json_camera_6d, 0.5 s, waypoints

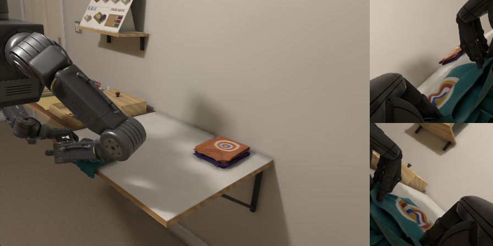R -374 124 1183, 0 61 79, 25 -77 59, 0, tips 13 31 105, 18 42 106, 4 43 106, -11 38 102, -23 40 92. L -457 100 1257, 45 77 44, -81 56 -15, 0, tips 11 -35 104, 18 -44 106, 2 -47 104, -11 -39 102, -24 -40 92. Base. Camera 1385, 7 -93 -35
{"right": {"position": [-0.374, 0.124, 1.183], "rotation": [-0.968, -0.198, 0.155, 0.251, -0.768, 0.589], "gripper": 0.000, "thumb": [0.013, 0.031, 0.105], "index": [0.018, 0.042, 0.106], "middle": [0.004, 0.043, 0.106], "ring": [-0.011, 0.038, 0.102], "little": [-0.023, 0.040, 0.092]}, "left": {"position": [-0.457, 0.100, 1.257], "rotation": [0.365, 0.293, -0.884, -0.813, 0.562, -0.150], "gripper": 0.000, "thumb": [0.011, -0.035, 0.104], "index": [0.018, -0.044, 0.106], "middle": [0.002, -0.047, 0.104], "ring": [-0.011, -0.039, 0.102], "little": [-0.024, -0.040, 0.092]}, "base": [0.000, 0.000, 0.000]}

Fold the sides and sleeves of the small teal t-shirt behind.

{"right": {"position": [-0.352, 0.076, 1.186], "rotation": [-0.953, -0.230, 0.198, 0.303, -0.696, 0.651], "gripper": 0.000, "thumb": [0.019, 0.073, 0.078], "index": [0.015, 0.018, 0.092], "middle": [0.004, 0.030, 0.099], "ring": [-0.011, 0.038, 0.102], "little": [-0.023, 0.040, 0.092]}, "left": {"position": [-0.437, 0.051, 1.257], "rotation": [0.397, 0.277, -0.875, -0.838, 0.498, -0.222], "gripper": 0.000, "thumb": [0.019, -0.073, 0.078], "index": [0.015, -0.018, 0.092], "middle": [0.004, -0.038, 0.100], "ring": [-0.011, -0.039, 0.102], "little": [-0.024, -0.040, 0.092]}, "base": [0.000, 0.000, 0.000]}
